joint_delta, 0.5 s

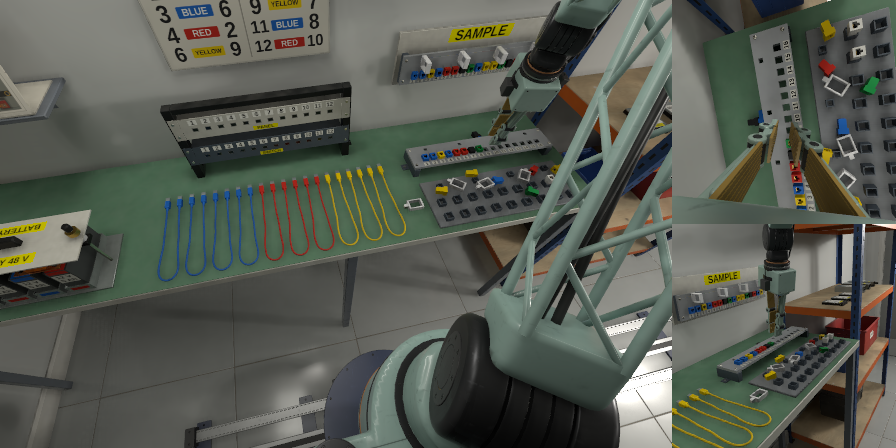R joints 36 39 112 3 17 69, 666 -455 948, 18 -11 -98, -93 29 -20, 24. Torso joints 163. Base. Camera 48 195 1579, 53 -12 -84, -22 -98 0

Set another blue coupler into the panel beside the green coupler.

R467480580061514832500 B500500500
